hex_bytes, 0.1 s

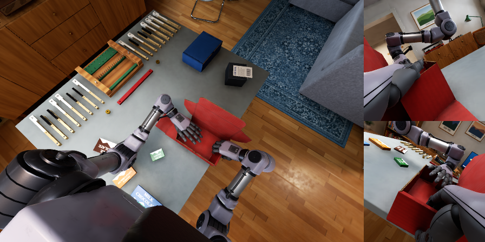R 192 736 60, -19 98 -3, -80 -14 58, 24, tips 15 31 123, 22 69 125, 5 71 125, -13 77 122, -33 71 109. L 16 754 162, 26 85 -46, -69 50 53, 29, tips 53 -105 74, 30 -143 97, 5 -153 102, -20 -145 97, -44 -122 86. Base. Camera 1523, 0 95 32, 100 0 0

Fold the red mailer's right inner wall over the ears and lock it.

800800800800800800EA17FE8167F68007F28008008008008017F2800800800800800800800800800800B19800800800800800800800800800800800800800800800800800800
